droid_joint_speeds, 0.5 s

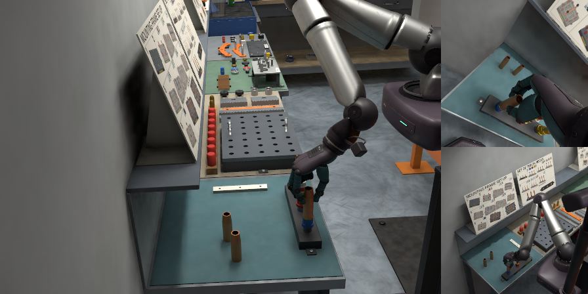R joints 23 67 53 135 43 -68 -47, 394 130 124, 1 1 -100, 100 -7 0, 16, tips 16 31 124, 24 63 125, 5 62 124, -10 43 56, -22 42 51. Torso joints 876. Base. Camera 650 1075 753, -5 -89 -45, -100 8 -6

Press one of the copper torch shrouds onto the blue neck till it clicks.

[0.01, -0.03, 0.02, 0.01, 0.03, 0.02, -0.02, 0.73, -0.006, -0.073, 0.025, 0.005, 0.043, 0.011, 0.000, 0.037, 0.012, 0.000, -0.001, 0.002, 0.000, 0.000, 0.000, 0.001, 0.000, 0.000, 0.000]
